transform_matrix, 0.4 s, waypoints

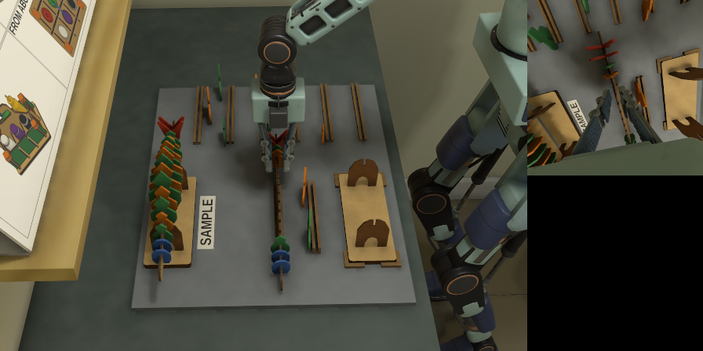R 551 146 94, 0 1 -100, -100 9 0, 20. Base. Camera 672 1150 1097, -6 -69 -72, -99 10 -1
matrix: -0.087 -0.996 -0.001 0.551 -0.996 0.087 0.008 0.146 -0.008 0.002 -1.000 0.094; gripper: 0.020
base: 0.000 0.000 0.000

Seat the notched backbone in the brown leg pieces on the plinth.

matrix: -0.086 -0.996 0.001 0.551 -0.996 0.086 0.008 0.146 -0.008 0.000 -1.000 0.067
